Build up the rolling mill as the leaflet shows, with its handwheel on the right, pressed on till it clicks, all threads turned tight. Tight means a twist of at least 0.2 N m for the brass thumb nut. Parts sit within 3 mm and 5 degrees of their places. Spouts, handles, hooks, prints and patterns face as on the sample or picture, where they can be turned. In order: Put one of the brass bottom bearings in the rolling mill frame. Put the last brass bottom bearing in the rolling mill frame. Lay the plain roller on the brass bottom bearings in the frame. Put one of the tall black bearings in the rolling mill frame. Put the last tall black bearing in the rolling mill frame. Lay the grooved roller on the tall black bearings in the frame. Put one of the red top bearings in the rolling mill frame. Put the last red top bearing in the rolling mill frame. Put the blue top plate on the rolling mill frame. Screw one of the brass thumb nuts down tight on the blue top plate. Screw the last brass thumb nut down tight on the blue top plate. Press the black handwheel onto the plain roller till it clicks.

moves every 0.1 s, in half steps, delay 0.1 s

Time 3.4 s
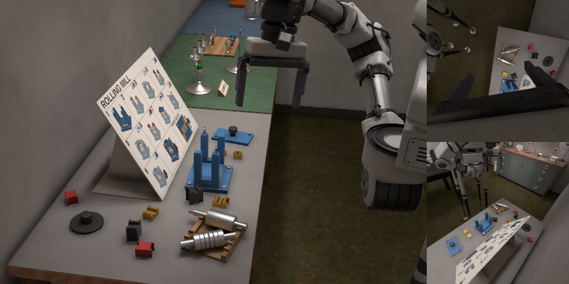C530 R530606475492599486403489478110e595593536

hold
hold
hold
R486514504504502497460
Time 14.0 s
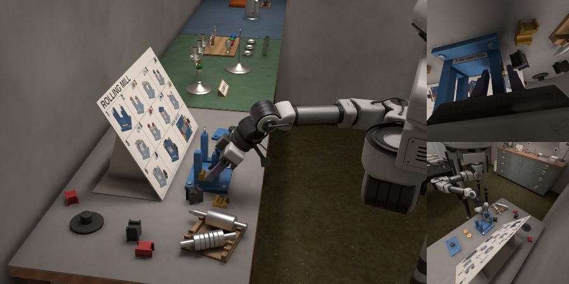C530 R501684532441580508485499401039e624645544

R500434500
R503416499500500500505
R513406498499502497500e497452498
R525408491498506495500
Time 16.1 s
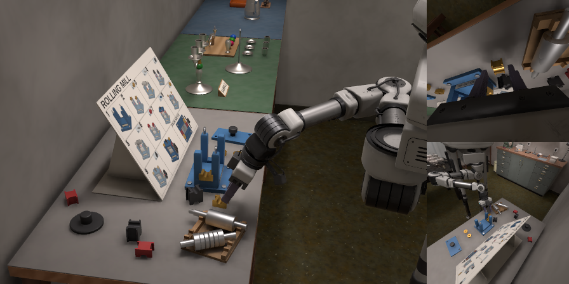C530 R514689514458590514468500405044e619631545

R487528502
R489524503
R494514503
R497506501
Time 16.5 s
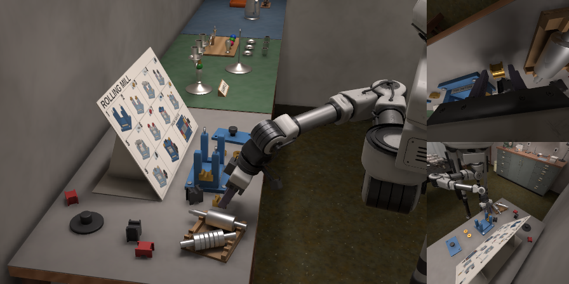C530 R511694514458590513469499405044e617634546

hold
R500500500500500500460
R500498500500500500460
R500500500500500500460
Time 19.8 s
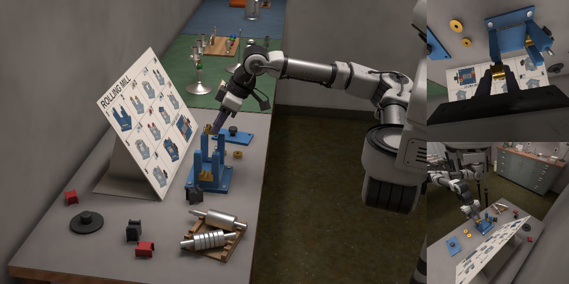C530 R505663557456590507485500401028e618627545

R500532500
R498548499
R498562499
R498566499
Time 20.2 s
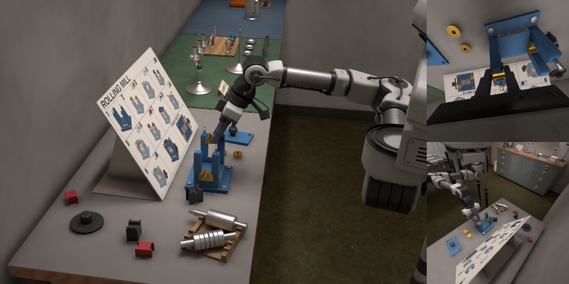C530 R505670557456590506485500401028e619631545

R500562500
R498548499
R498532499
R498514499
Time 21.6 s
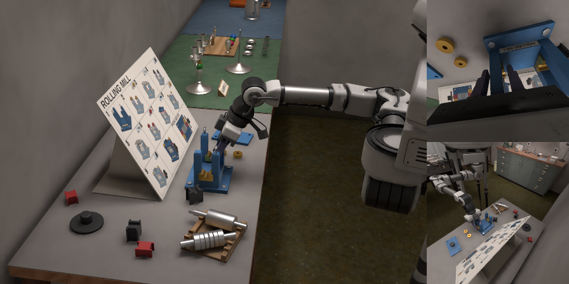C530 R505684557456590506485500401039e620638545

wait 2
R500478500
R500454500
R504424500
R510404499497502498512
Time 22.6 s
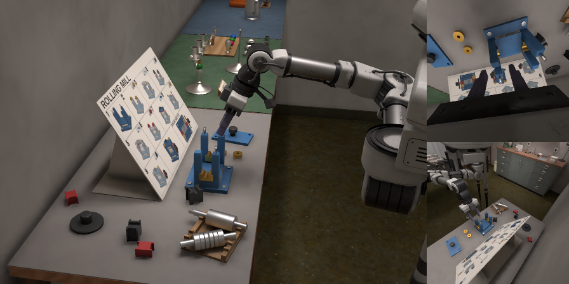C530 R510660555461592500482493402051e621626544

R520512390478508486500
R512526388480508487500
R503536387478508486500e482492504
R496542388479508484500
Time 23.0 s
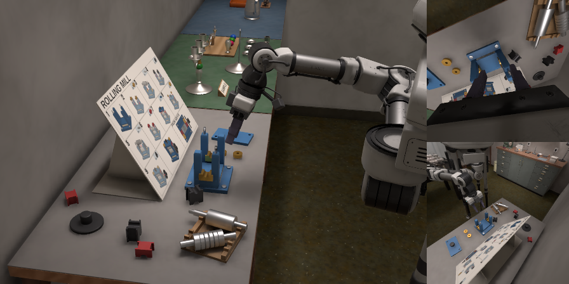C530 R516660534470595488475480405051e622623543

R491548392481508485500
R487550396483506486500
R485550400484506487500
R482550405485506490500e443504512
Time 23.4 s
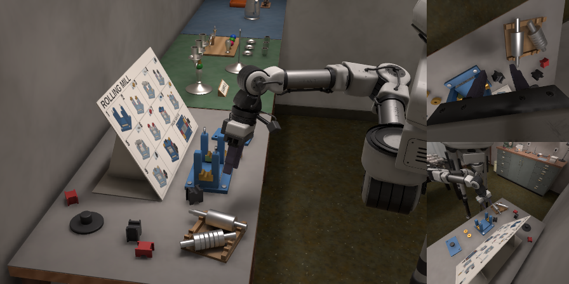C530 R515669513479595478467472410051e614622545

R484542425489504491500
R488528448492502493500
R495514472
hold
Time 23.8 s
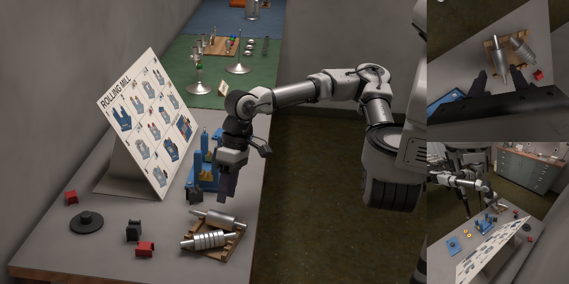C530 R511679494486594469461466414051e603623547

hold
R499500502
hold
hold
R497514496
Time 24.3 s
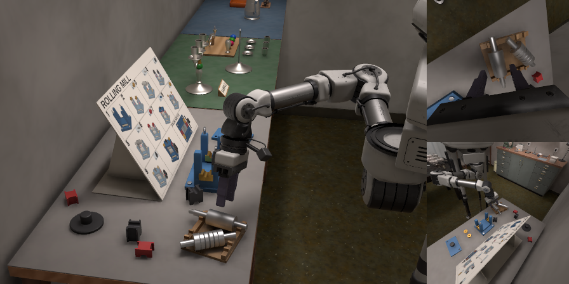C530 R511679493486594469461466414051e602623547

R494528490
R493536487
R493538487
R495536488
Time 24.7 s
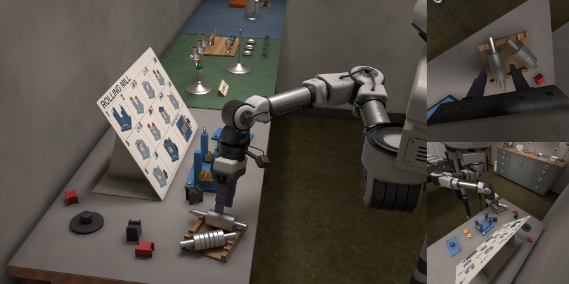C530 R510684492486594469461466414051e600625548

R496532491
R497518494
R499506497
hold
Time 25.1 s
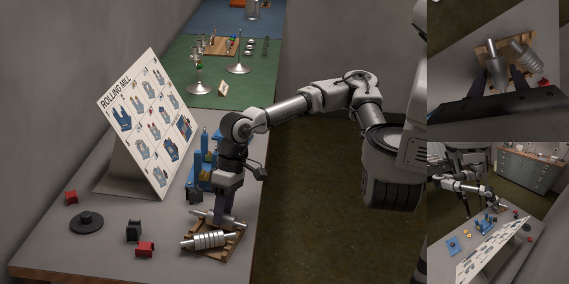C530 R509691490486594469461466414051e598628548

R502500501500500500460
R500500500500500500460
R500500500500500500460
hold
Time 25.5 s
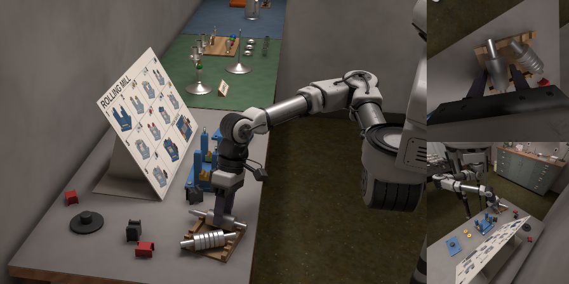C530 R509691490486594469461466414051e598628548

hold
R500500500500500500461
hold
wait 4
R499480502
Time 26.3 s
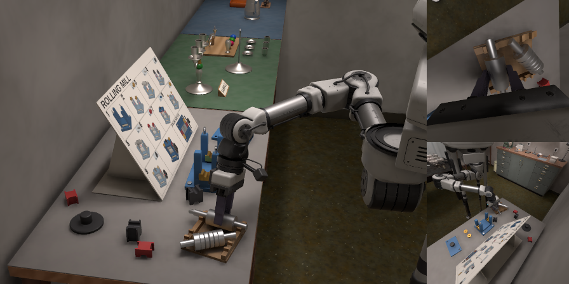C530 R509691490486594469461466414038e598628548

R496460503500502500500
R490440510500512500500
R484428521503524499500e504448489
R480434528504532497500
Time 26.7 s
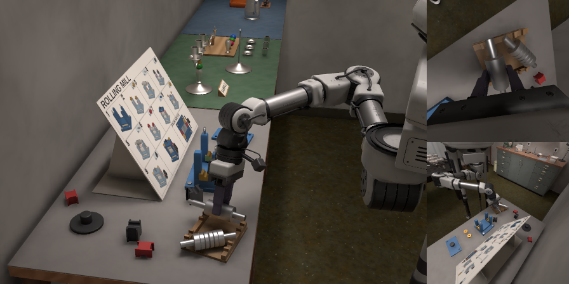C530 R509684490486594469458466416038e598625548

R483446531504536497500
R485452540503538499500
R484446553504538500500
R485440569503538499500
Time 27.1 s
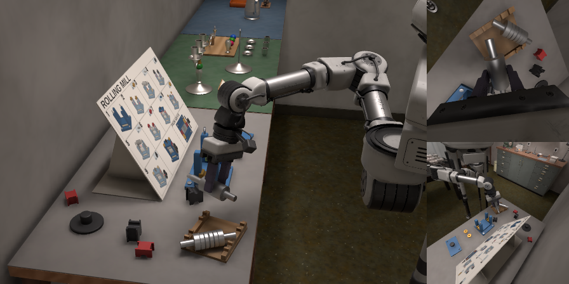C530 R504672499480595478435470431038e600614545

R483436580502538501500e515496497
R485438585501536503500e513506501
R487442585501536503500
R490452579501536503500
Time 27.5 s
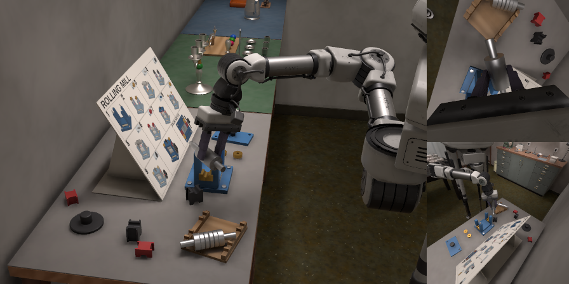C530 R500659516475596485418471451038e603611544

R492464571503536504500e508496498
R495478566503538504500e509516505
R498490561500538504500e512512502
R501502556499538506500e520502497
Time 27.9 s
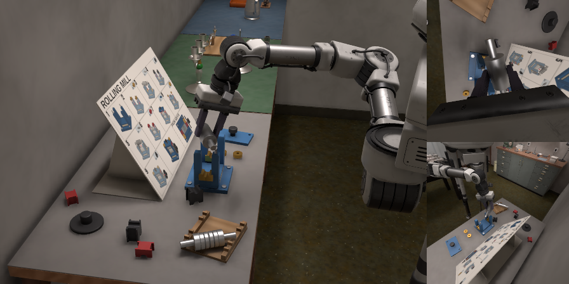C530 R499653531470595494408469475038e605611543

R504512550499538506500e523500496
R508526543498536508500e527504497
R511536538498536508500
R513538530499530506500
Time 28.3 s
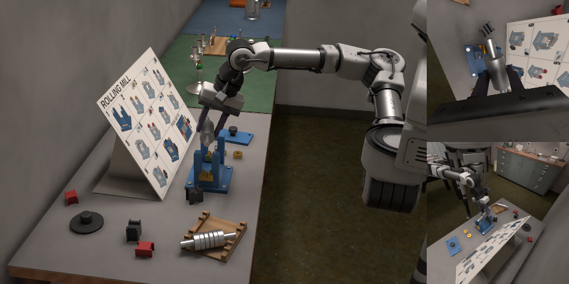C530 R499658541465593501407464501038e609612543

R512532520499524506500
R507518508
R503502502501504503500
R501494498
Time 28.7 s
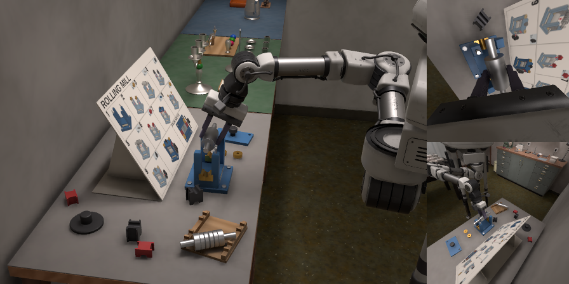C530 R501665545462592506409462515038e613614543

hold
R502498501
R500516500
R501536498
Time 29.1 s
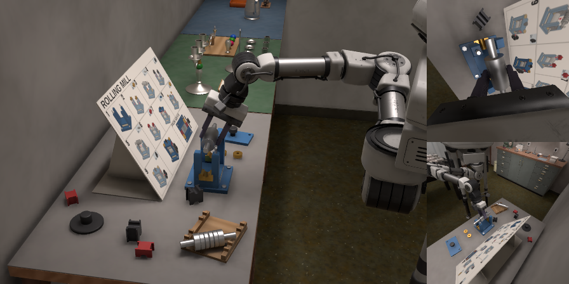C530 R501665545462592506409461515038e614614543

R502552497
R501556498
R501548498
R501534498
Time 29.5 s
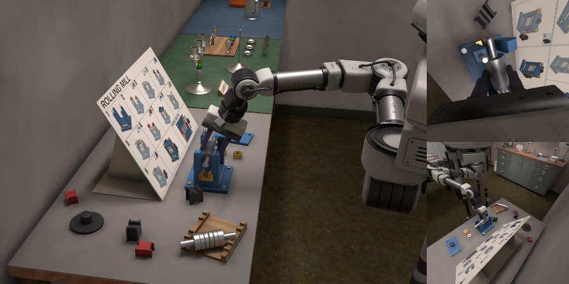C530 R501677545462592506409461515038e614618544

R502524501
R502520501
R503510499
hold
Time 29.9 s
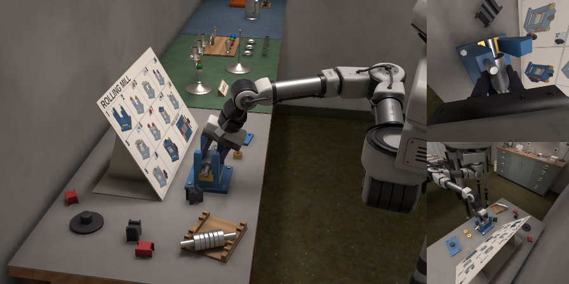C530 R501683545462592506409461515038e613622545

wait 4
R500498500500500500510
R500498500500500500508
hold
hold
hold
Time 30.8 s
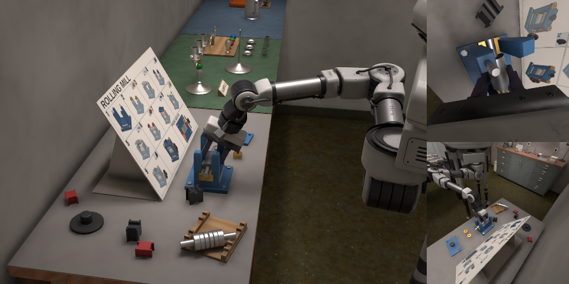C530 R501684545462592506409461515038e613622545

hold
R500502500
hold
hold
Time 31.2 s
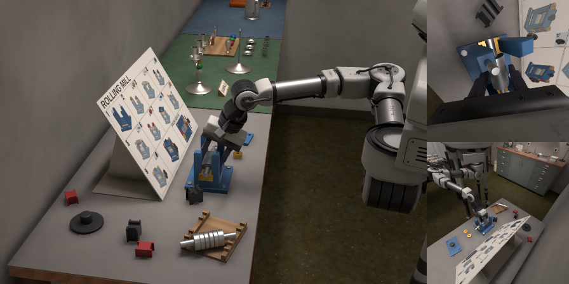C530 R501683545462592506409461515046e613622545

R500480500
R500456500
R498426499
R490408497499500497497
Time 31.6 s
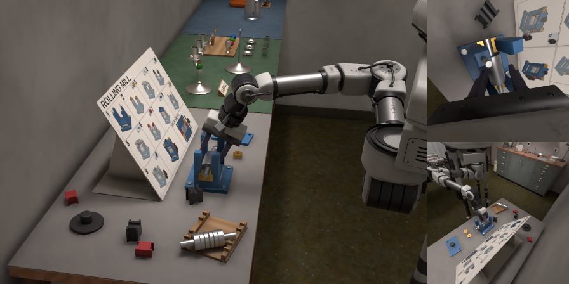C530 R501677545462592506409461515046e613620545

R467408486494498494500
R446422470487494490500
R440446444482492488500
R447472423478494486500
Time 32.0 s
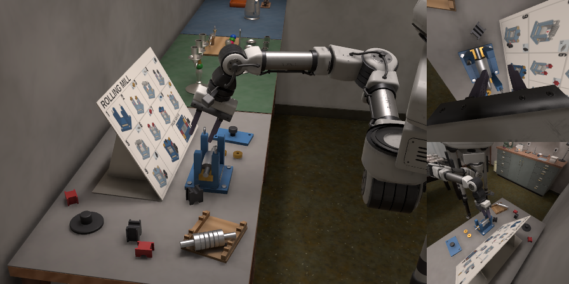C530 R493659540466594499407467514043e605612544

R465504407476494485500
R476530402476492485500
R471546404478492486500
R458550410480494487500
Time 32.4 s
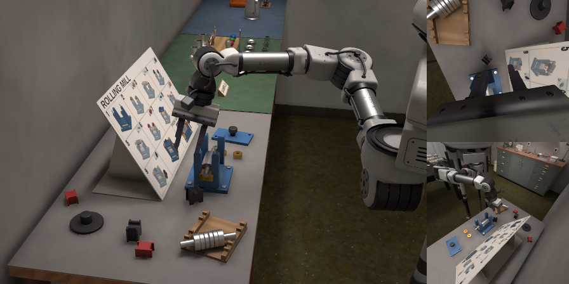C530 R486661521478596482403480514043e589612544

R445550417482494488500
R441550421483494490500e412530490
R436548426484496491500
R434546429486496492500
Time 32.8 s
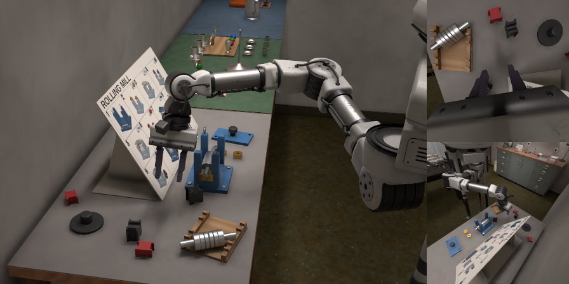C530 R475672503488594469401491512043e571618544

R430546432488496493500
R432546437488496493500
R446536449490496494500
R465524464491498495500
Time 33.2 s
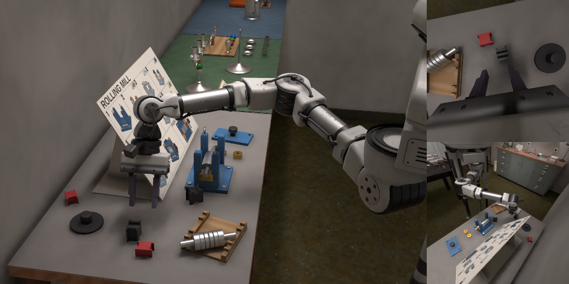C530 R460681489495591459400498509043e552626538

R482510483
R494502494
R500500500
R502500501500500500500
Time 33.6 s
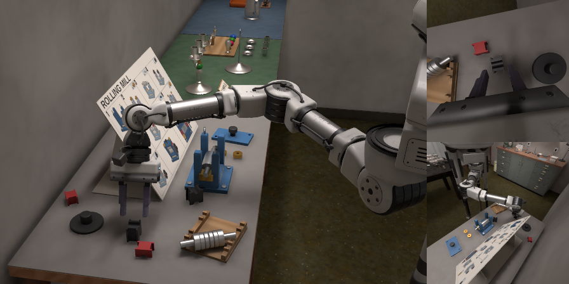C530 R457683486496590457400500509043e546630535

R500502500
R498514495
R500526488
R499532486
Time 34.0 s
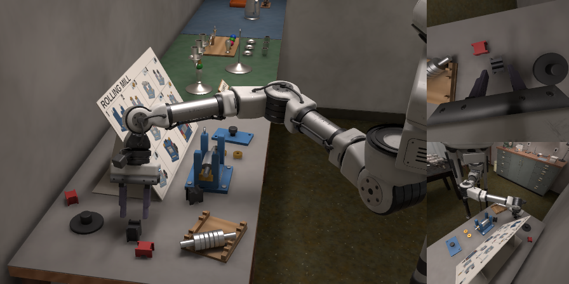C530 R457685485496590457400500509043e546630535

R499528486
R499518490
hold
hold
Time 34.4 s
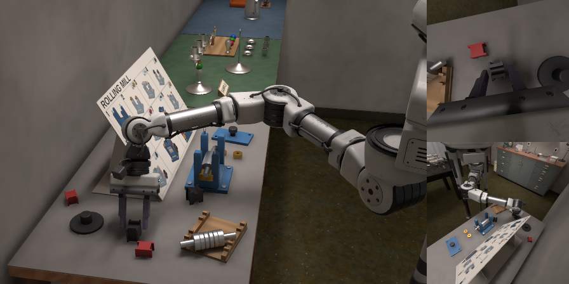C530 R456690483496590457400500509043e545633535

R500500500500500500460
R500500500500500500460
R500500500500500500460
hold
R500500500500500500461
hold
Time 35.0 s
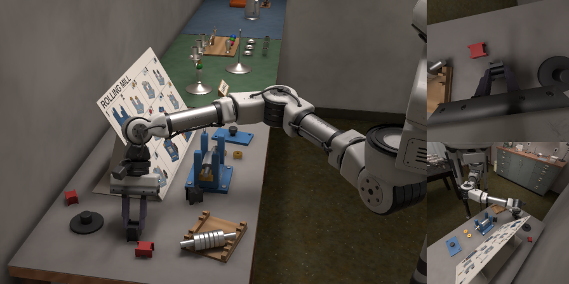C530 R456690483496590457400500509028e545633534

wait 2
R500484500501504498500
R501468503504510497500
R503468504505520498500
R502478508506530497500
